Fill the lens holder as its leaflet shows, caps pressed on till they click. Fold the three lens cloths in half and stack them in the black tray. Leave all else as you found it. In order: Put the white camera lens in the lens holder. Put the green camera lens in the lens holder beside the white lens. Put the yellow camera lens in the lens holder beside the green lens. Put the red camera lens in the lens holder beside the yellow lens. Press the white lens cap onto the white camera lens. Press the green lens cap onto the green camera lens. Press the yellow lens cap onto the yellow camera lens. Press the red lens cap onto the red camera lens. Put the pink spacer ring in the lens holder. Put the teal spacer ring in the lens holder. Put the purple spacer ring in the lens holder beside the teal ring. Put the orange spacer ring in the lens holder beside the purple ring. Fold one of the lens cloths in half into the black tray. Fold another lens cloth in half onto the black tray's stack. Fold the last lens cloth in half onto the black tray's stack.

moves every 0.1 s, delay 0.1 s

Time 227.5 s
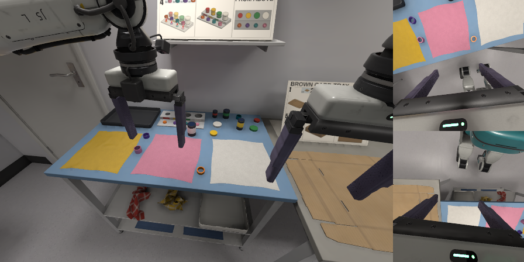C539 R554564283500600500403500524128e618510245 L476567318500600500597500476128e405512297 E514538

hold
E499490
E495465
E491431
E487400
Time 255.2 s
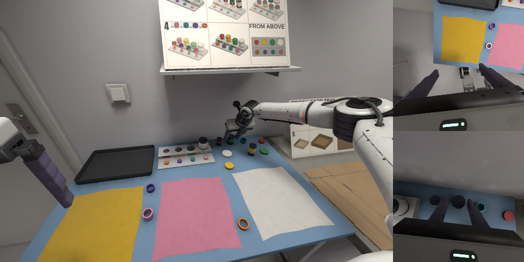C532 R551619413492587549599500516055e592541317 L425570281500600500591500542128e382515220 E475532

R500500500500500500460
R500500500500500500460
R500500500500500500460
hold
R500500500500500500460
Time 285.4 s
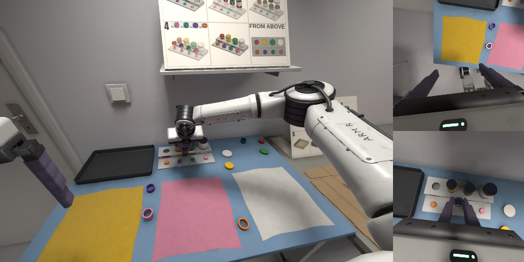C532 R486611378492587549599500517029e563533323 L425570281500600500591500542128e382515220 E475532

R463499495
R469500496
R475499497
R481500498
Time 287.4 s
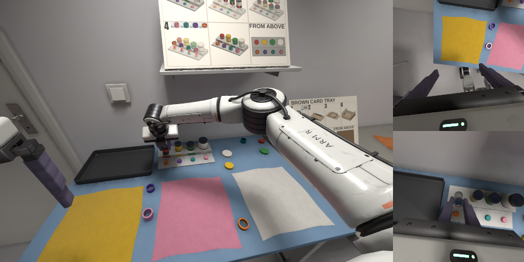C532 R465611382492587549599500517029e539537321 L425570281500600500591500542128e382515220 E475532

R497501514
R498502510
R499504505
R500505502
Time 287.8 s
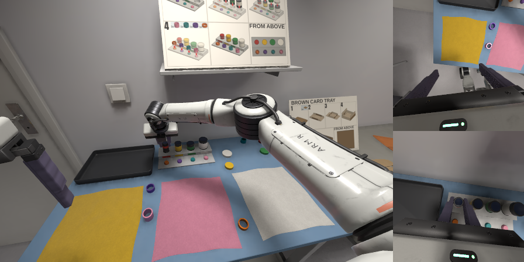C532 R464612388492587549599500517029e534541320 L425570281500600500591500542128e382515220 E475532

R500506501
R500506500
R500505500
R500504500
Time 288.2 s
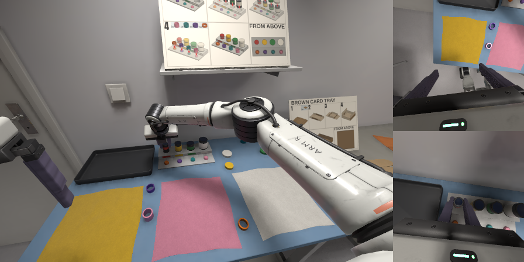C532 R464615389492587549599500517029e534542320 L425570281500600500591500542128e382515220 E475532

hold
hold
hold
R500502500
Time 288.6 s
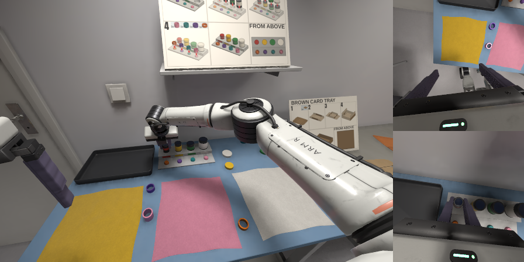C532 R464616389492587549599500517029e534542320 L425570281500600500591500542128e382515220 E475532

R500504500
R500506500
R500506500
R500505500
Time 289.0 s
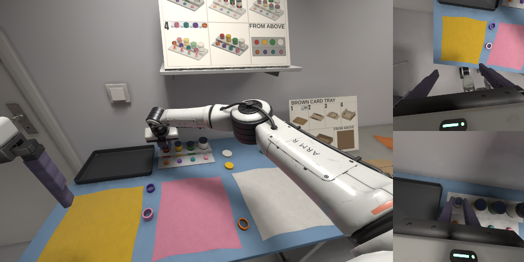C532 R464617389492587549599500517029e534543320 L425570281500600500591500542128e382515220 E475532

R500504500
hold
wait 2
R500502500500500500511
hold
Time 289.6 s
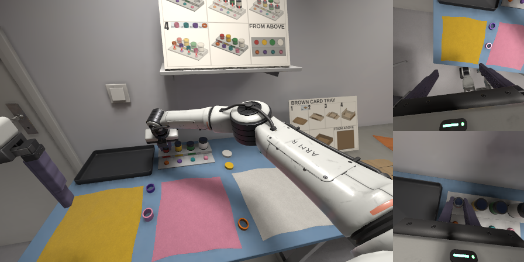C532 R464618389492586550599500517029e534544320 L425570281500600500591500542128e382515220 E475532

hold
hold
R500500500
hold
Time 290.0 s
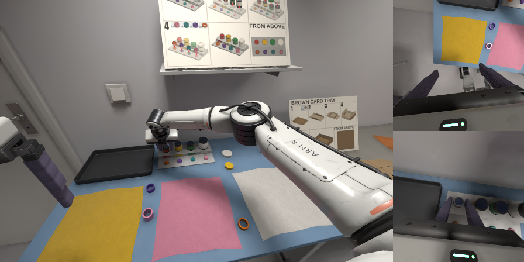C532 R464619389492586549599500517040e534544320 L425570281500600500591500542128e382515220 E475532

R500498500
R500495500
R500491500
R500486500
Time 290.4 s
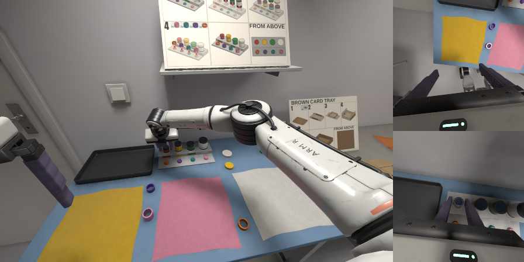C532 R464617389492586550599500517040e534544320 L425570281500600500591500542128e382515220 E475532

R500485500
R500486500
R500489500
R500493500
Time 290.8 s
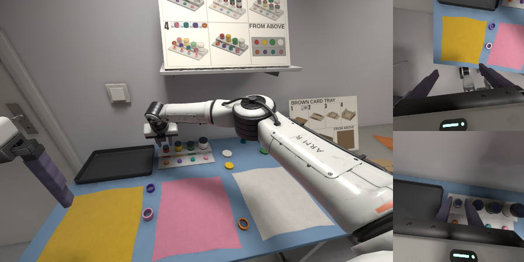C532 R464611389492586550599500517040e535540320 L425570281500600500591500542128e382515220 E475532

R500497500
hold
hold
R504499498
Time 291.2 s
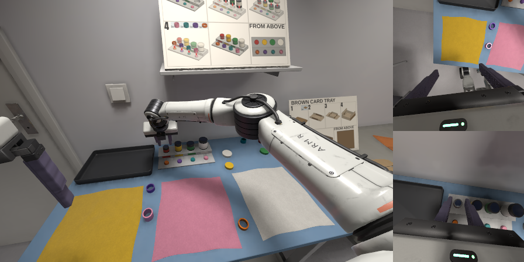C532 R464610389492586549599500517040e535540320 L425570281500600500591500542128e382515220 E475532

R508497494500500500506
R515494489
R521493485500500500510
R525493485
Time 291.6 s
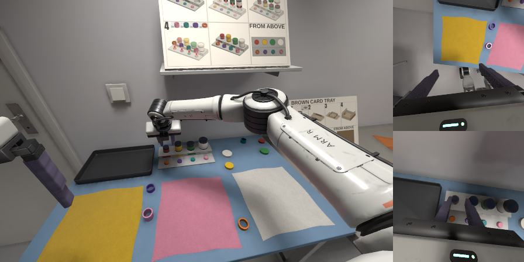C532 R468608385492586550599500517049e540537322 L425570281500600500591500542128e382515220 E475532

R527494487499500500504e531485502
R530496492e531488501
R534499496499500499504
R539501499
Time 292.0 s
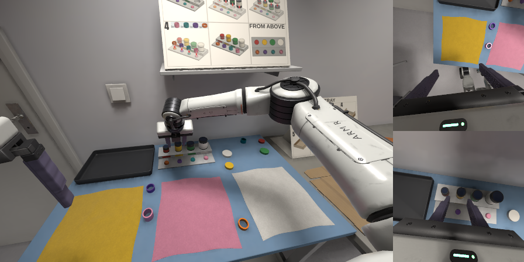C532 R483606380491586550599500517058e558531323 L425570281500600500591500542128e382515220 E475532

R543501502500500500504
R545501502
R546502502499501500504
R547502502
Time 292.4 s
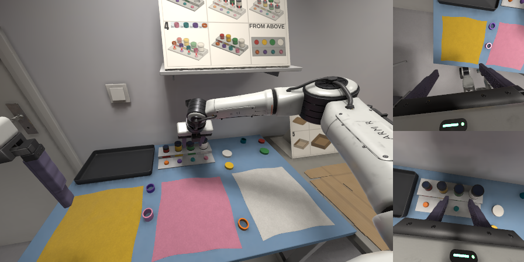C532 R500606381491586550599500517066e572531322 L425570281500600500591500542128e382515220 E475532

R547503503
R545505505e536502487
R543508506
R541511508
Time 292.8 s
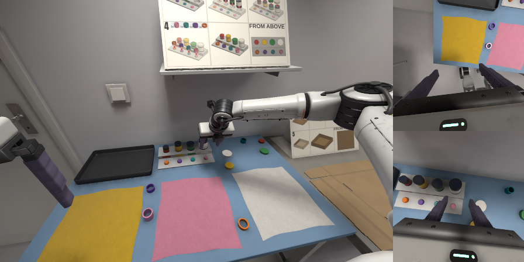C532 R520608382491587549599501516066e589533317 L425570281500600500591500542128e382515220 E475532

R538513510
R534513510
R528512508
R521511506
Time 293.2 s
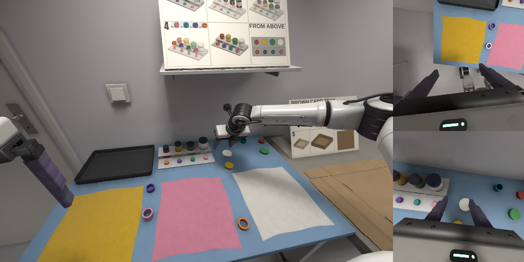C532 R537614387491587549599501516066e602537311 L425570281500600500591500542128e382515220 E475532

R515511505
R509513503
R505515501e499502501
R502515501
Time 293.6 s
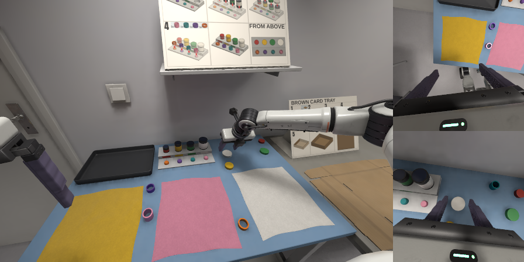C532 R542620388492587549599500516066e603539310 L425570281500600500591500542128e382515220 E475532

R499514501
R499512500
R500508500
hold
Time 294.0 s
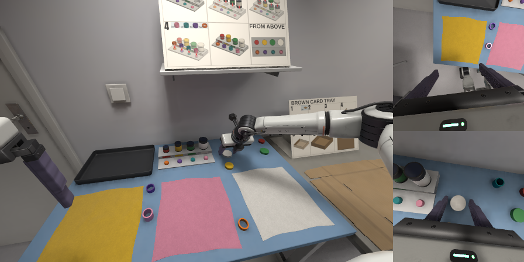C532 R542625388492587549599500516066e602541311 L425570281500600500591500542128e382515220 E475532

hold
R500500499500500500460
R500500499500500500460
R500500500500500500460
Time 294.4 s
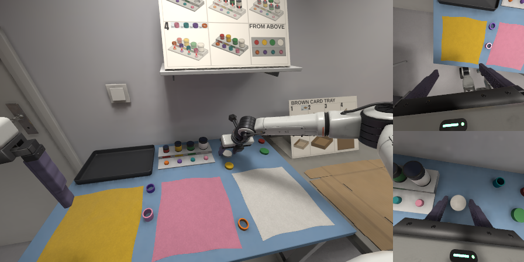C532 R542625388492587549599500516066e602541311 L425570281500600500591500542128e382515220 E475532

hold
R500500500500500500460
R500500500500500500490
R500500500500500500490
R500500500500500500490
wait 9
R500496500
R500491500
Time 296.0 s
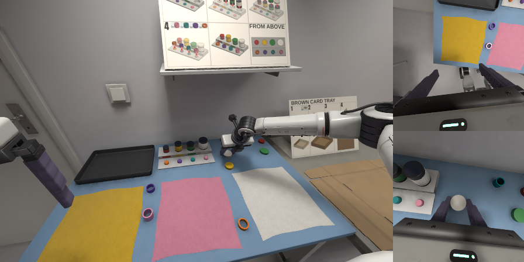C532 R542625388492587549599500516049e602541311 L425570281500600500591500542128e382515220 E475532

R500484500
R499481500
R494483499
R489486498
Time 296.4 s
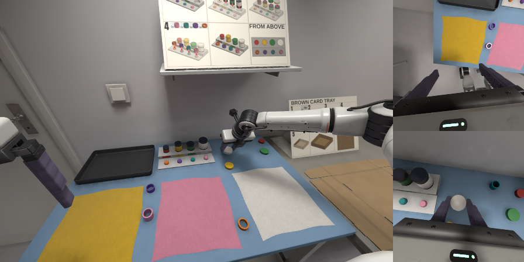C532 R541618388492587549599500516049e603539310 L425570281500600500591500542128e382515220 E475532

R482488497
R477489496e487491507
R469488495e479489511
R464486494
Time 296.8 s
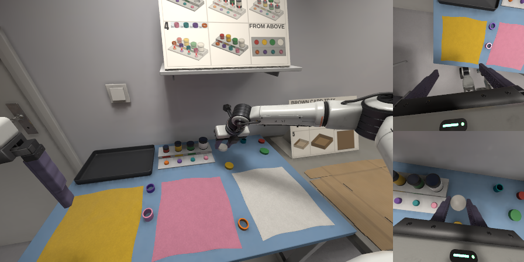C532 R533613387492587549599500516049e600536312 L425570281500600500591500542128e382515220 E475532

R465487494
R470488495
R476491496
R481493496
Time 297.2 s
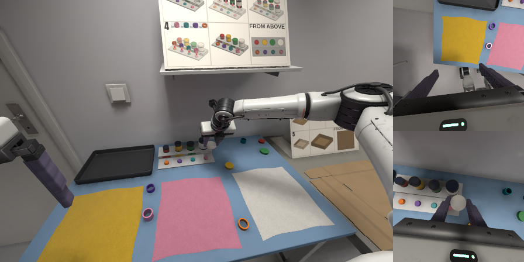C532 R518607384492587549599500516049e590533317 L425570281500600500591500542128e382515220 E475532

R488495497
R492497499
hold
hold
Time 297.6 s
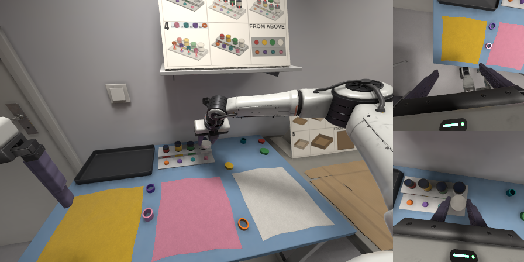C532 R513606383492587549599500516049e585532318 L425570281500600500591500542128e382515220 E475532

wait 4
R500499500
hold
R500500502
R499500505
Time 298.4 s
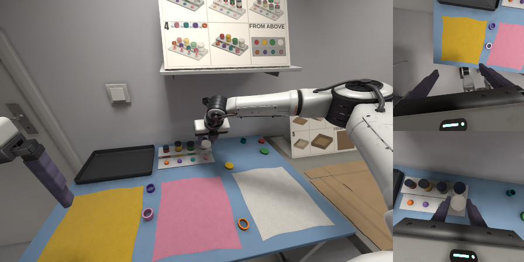C532 R513605383492587549599500516049e585532318 L425570281500600500591500542128e382515220 E475532

R498500510
R496500516
R496501520
R496501521
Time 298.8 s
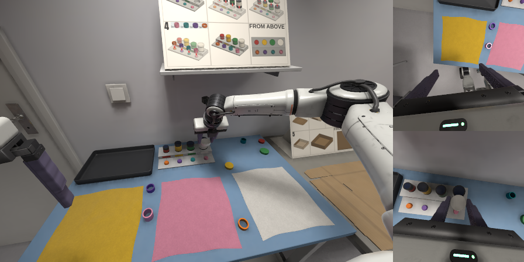C532 R512605388492587549599500516049e583532319 L425570281500600500591500542128e382515220 E475532

R496500519e488499503
R497500514
R499501510
R500504505
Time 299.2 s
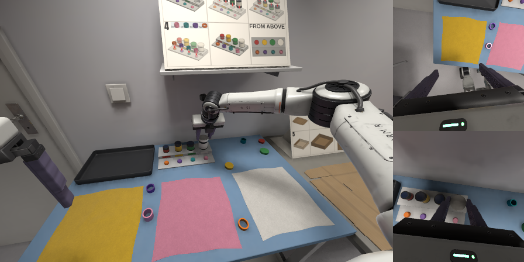C532 R511606396492587549599500516049e577533321 L425570281500600500591500542128e382515220 E475532

R499504502
R500503500
R500504500
R500504500
